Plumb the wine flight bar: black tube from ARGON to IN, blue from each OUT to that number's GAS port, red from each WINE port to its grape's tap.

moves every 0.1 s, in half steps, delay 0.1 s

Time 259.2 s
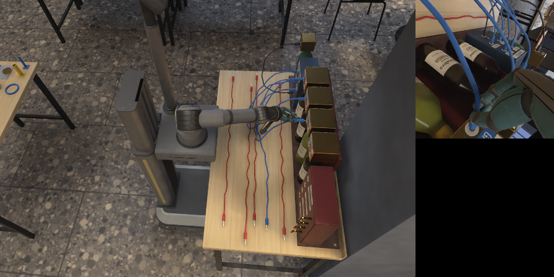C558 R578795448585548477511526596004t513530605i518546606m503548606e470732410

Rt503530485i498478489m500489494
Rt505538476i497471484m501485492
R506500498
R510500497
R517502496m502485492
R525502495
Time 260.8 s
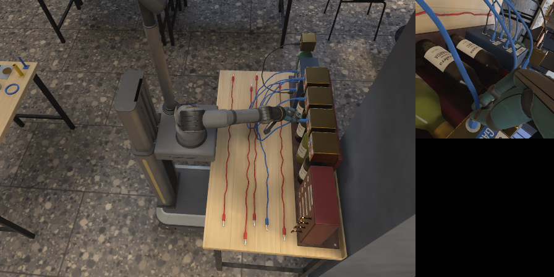C558 R582795448585548478510526596000t513532604i519544606m501545605e473732410

R493502498
Rt506538477
Rm504486493
hold
Rt505535480i496474486m504487494
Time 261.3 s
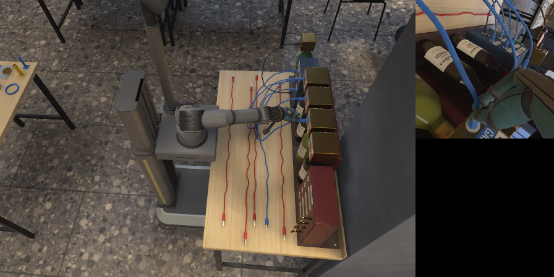C558 R581794448585548477511526596000t513533604i518544606m501546605e472732410

Rt504531484i497476488m503488494
Rt503528486i497480490m503491495
Rt501513494i499493496m503499497
Rt500495499i500509500m502508499
Rt500489500i500515500m501511500
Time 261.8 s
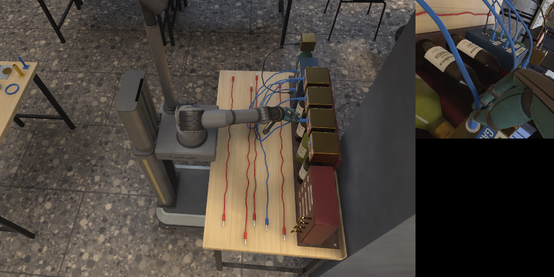C558 R581795448585548477511526596003t512532604i519546606m502549605e472732410

Rt500487500i500514499m500511500
Rt500491500i499508499m501506500
Rt500497500i499502499
Ri499499500
R500496500
R497490500
